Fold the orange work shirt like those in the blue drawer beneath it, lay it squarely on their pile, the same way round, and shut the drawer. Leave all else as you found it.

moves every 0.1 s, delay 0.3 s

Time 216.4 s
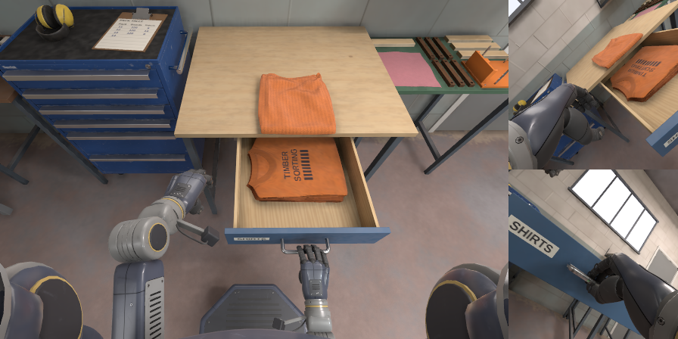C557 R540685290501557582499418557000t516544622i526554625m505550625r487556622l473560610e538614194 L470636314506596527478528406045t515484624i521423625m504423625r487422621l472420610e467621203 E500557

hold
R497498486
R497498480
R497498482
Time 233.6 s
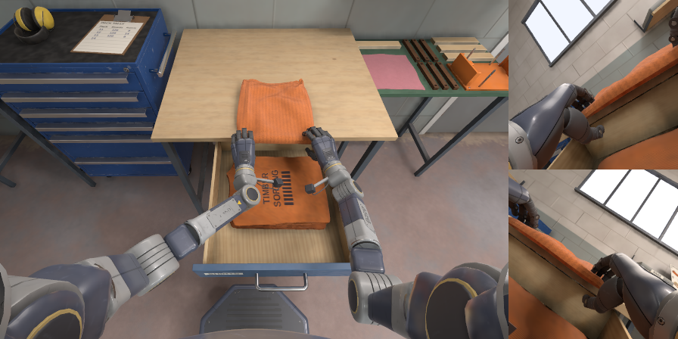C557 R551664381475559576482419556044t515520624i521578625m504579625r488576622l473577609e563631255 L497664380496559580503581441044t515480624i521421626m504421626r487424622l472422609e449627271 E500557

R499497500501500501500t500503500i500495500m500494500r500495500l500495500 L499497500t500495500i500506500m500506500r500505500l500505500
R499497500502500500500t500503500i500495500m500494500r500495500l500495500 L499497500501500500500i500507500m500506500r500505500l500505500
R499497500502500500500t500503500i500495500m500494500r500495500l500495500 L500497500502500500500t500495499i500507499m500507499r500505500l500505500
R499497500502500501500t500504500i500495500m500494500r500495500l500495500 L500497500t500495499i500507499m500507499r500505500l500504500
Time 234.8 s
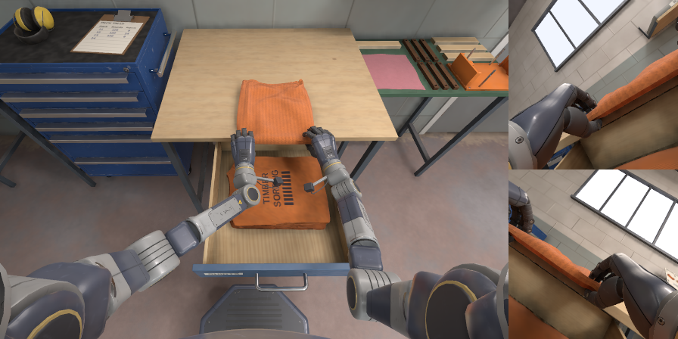C557 R550660382473553581484415550014t515531624i521560626m504561626r487558622l473560609e562631257 L497661382496553585503585447012t515467625i521440626m504440626r487442622l472440609e449626273 E500557

Rt500507499i500490498m500493499r500495500l500494500 Lt500497499i500510498m501508498r500506499l500505500
Rt500503499i499495498m500492499r500494500l500495500 Lt500488496i499510497m501506497r500506499l500505500
Rt500510497i499491497m501495497 Lt502471489i498518493m501511495
Rt502525492i498485495m501492496 Lt504459481i497524489m501514493
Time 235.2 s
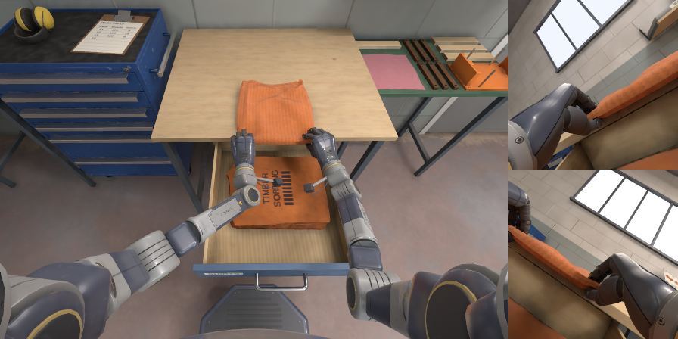C557 R550660382473551581484414549009t515533626i522556627m503557627r487552622l473553610e562631257 L497660382496551586503586449008t515466626i521443627m504444627r487448622l472447609e449626273 E500557

Rt504538484i498479491m501489494 Lt505459480i498525489m501515493r502507497
Rt505541480i497476489m501487494r501498499
Rt504539480m501487493 Li497526488
Rt505539480m502486493r502493496 L500504499499500500500
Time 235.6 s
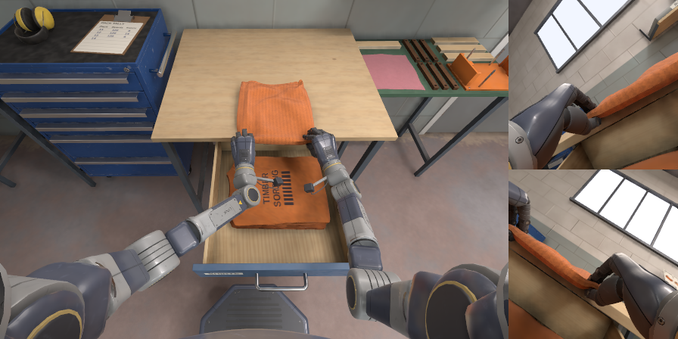C557 R550660382473551582484414548005t516534625i522554627m504555627r486549623l473549610e562631257 L497660382496551586503586449003t515463625i522444627m505444627r487449623l472451609e449626273 E500557

hold
Ri497474488
L500503498
Rr501495498
hold
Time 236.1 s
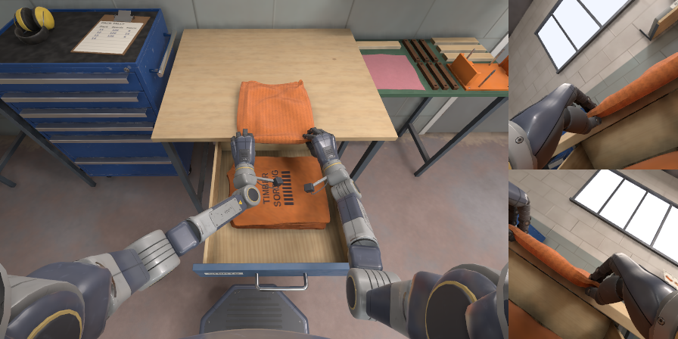C557 R550659382473551582484414548004t516536625i521555627m504555627r487549622l473549610e562631257 L497660382495551586502586449003t516462625i521444627m507444627r487450623l472451609e450626273 E500557

hold
hold
Rr502494497
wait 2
R499497499498500501500r501495498 L500497499498500500500
R500490500496500502500 L500491500496501500500
R500485500495500502500 L500486500496501500500
R500481500495501501500 L499481500496501501500
R499479500496500501500 L499479500496501501500
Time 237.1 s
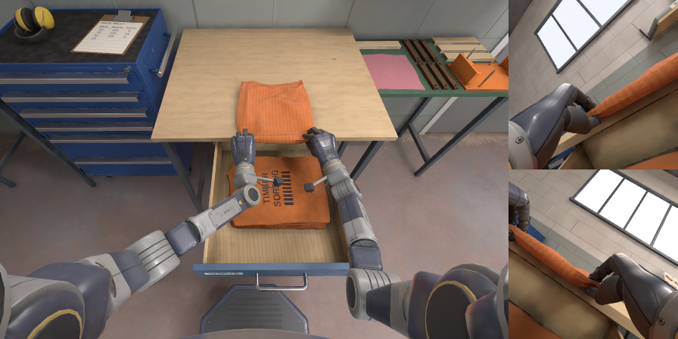C557 R550659382473552581484414549004t516536625i522554627m505555627r488548622l473549610e562631257 L497659382495552586502586449003t516462625i521444627m507445627r488450623l472451609e449627272 E500557

R500478500495500502500 L499478500496501500500
R500478501495500503500 L499478501496502500500
R500477501495500502500 L499477502496502501500
R500476501494501502500e513498501 L499476501495503501500
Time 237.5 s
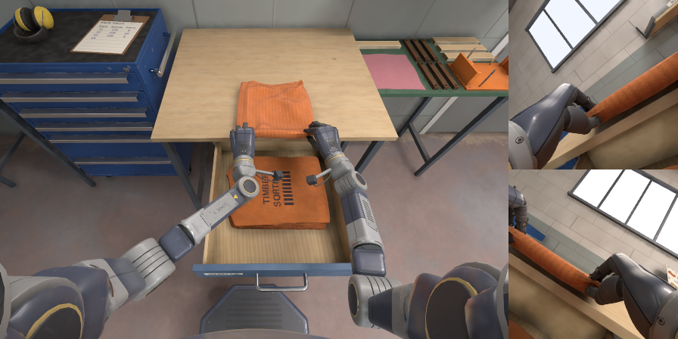C557 R550652382472557577486418555004t516536625i522554627m505555627r488547622l473549610e563632254 L497652382496557582500582443003t516462625i521444627m507445627r488451622l472451609e447628268 E500557

R500475501494501502500 L499475501495503501500
R500474501494500502500r501496498 L499474501495503501500e497498505
R499473501494500502500 L499474501494503501500
R499473501493501502500 L499474501494503501500
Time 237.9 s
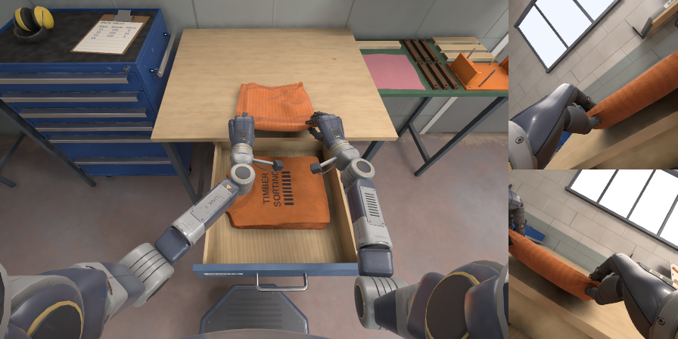C557 R550642383471563572489423563004t516536625i522554627m505555627r488547622l473549610e566631253 L497642383498563578498578437003t516462625i521444627m507445627r488452622l472451609e446629266 E500557

R499474500493501502500 L499473501495503501500
R500473500494501502500 L499473500495504502500
R500475500494501502500 L500474500495504502500
R500484500 L500485499496502501500
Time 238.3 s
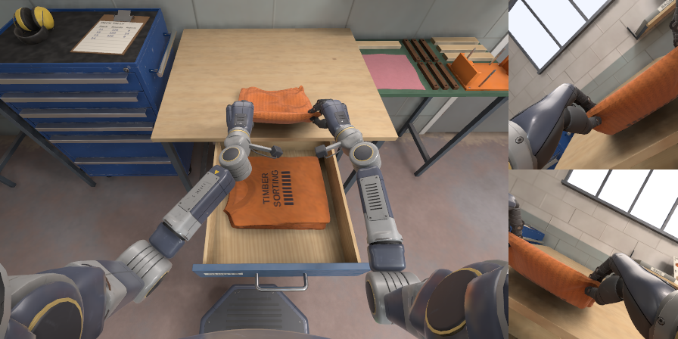C557 R550631384469569566491429570004t516536625i522554627m505555627r488546622l473549610e571630256 L497631384501570572494572431003t516463625i521444627m507445627r488452622l472451609e445628268 E500557

R500494499 L500495499
hold
hold
hold
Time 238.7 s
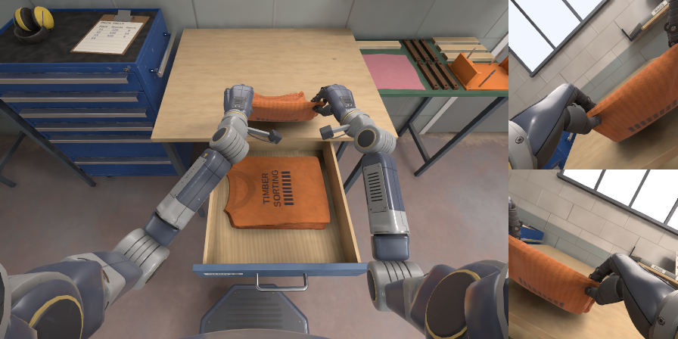C557 R550622384469573561494434575004t516536625i522554627m505555627r488546622l473549610e572629261 L497622384502575567489566426003t516463625i521444627m507445627r488452622l472451609e444626273 E500557

L499500498
R499500499499500500500
hold
R499499498
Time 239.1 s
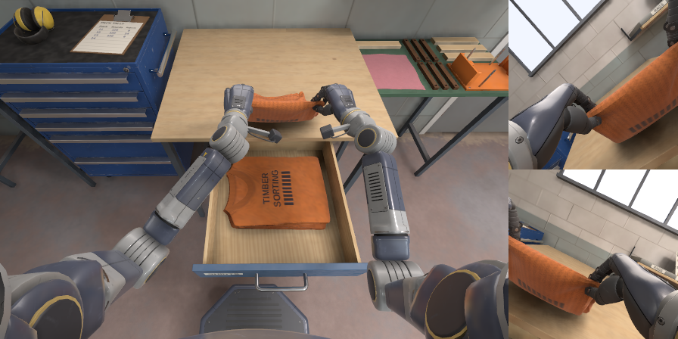C557 R550622384469573561494434575004t516536625i522554627m505555627r488546622l473549610e572629261 L497622384502575566489566426003t516463625i521444627m507446627r488452622l472451609e444626273 E500557

hold
hold
R500499499
hold
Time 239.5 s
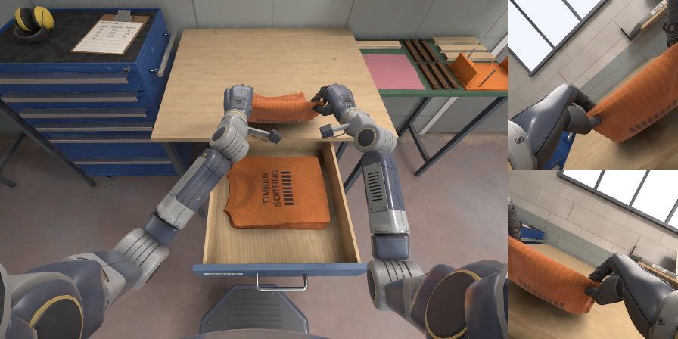C557 R550622384469573560494435576004t516536625i522554627m505555627r488546622l473549610e572629261 L497622384502575566489566426003t516463625i521444627m507446627r488452622l472451609e443626273 E500557

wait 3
R499487499498500501500 L499487499498501500500
R500476499496500501500 L499476500496502501500
R500472499495501501500 L499471500495503501500
R499472499494501502500 L500472499495503501500
R500472500494500502500 L499472499495503501500
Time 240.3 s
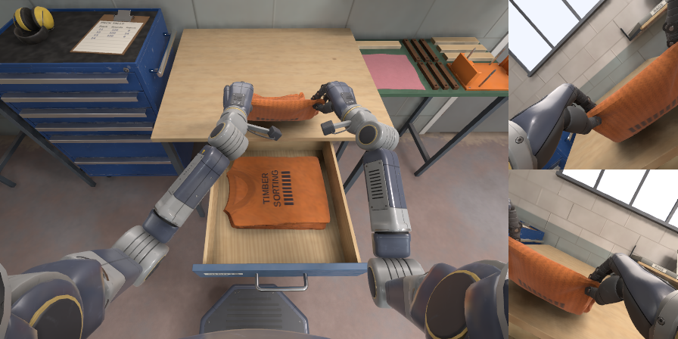C557 R550618384468574559494437577004t516536625i522554627m505555627r488546622l473549610e573628262 L497618384503576565488565425003t516463625i521444627m507446627r488452622l472451609e443625274 E500557

R500473500495500501500 L499473499495503501500
R500473499495500501500 L499474500495503501500e495482523
R500474499495500501500 L500474499495503501500
R499475499496500501500e511485519 L499474498496502501500
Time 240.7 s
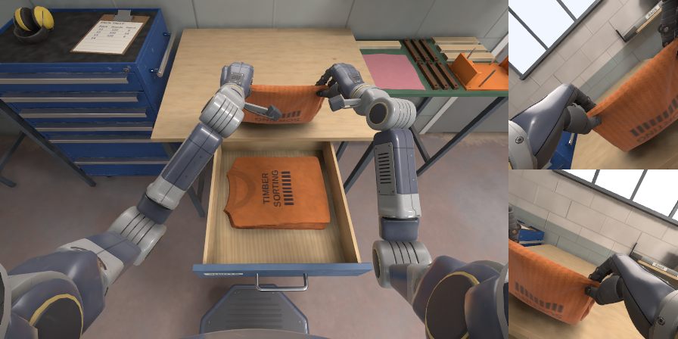C557 R550607384467579552496444582004t516536625i522554627m505554627r488546621l473549610e576625270 L497607384504581558483558421003t516463625i521444627m507446627r488452622l472451609e442620283 E500557

R499475498496500500500 L500475498497502501500
R500476497496500500500 L500476497497502501500
R499477497497500500500 L499477497497501501500
R499478496497500500500 L499478497497501501500
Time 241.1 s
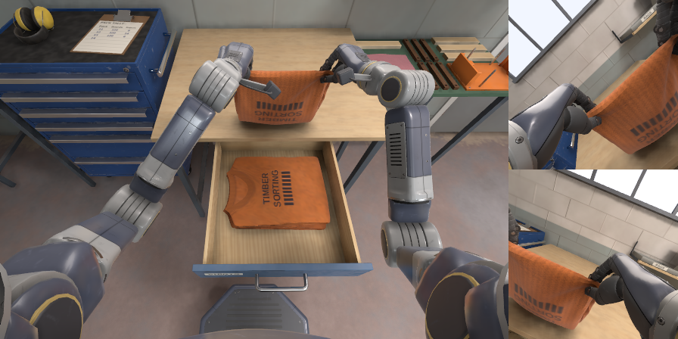C557 R550596384466582547497450586003t516536625i522554627m505554627r488546621l473549610e580619278 L497596383505585553479552417002t516463625i521444627m507446627r488452622l472451609e440613292 E500557

R499478496497500501500 L499480497497502500500
R499480496497500501500 L499481496497502500500
R500482497498500500500 L500482496497501501500
R500483497498500500500 L500482497498501501500
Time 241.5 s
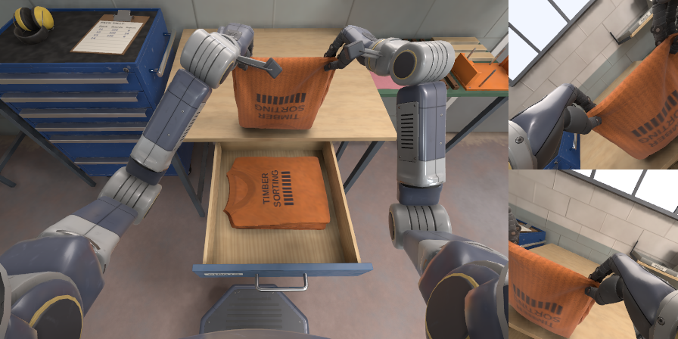C557 R550586382466584542497454589003t516536625i522554627m505554627r488546621l473549610e583613285 L497586383505587548476548416002t516463625i521444627m507446627r488452622l472451609e441606298 E500557

R500485496498500500500 L499485497498501500500
R499490497 L499491497
hold
L499498499500500500500
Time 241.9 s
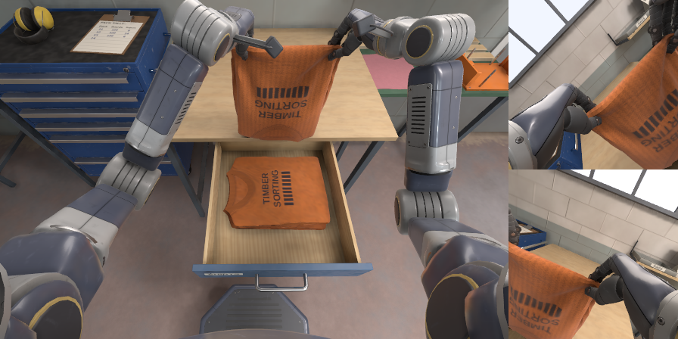C557 R550579381465585539498457590003t516536625i522554627m505554627r488546621l473549610e585607290 L497579382505589545474545414002t517463625i521444627m507446627r488453622l472451609e442600303 E500557

hold
hold
hold
hold
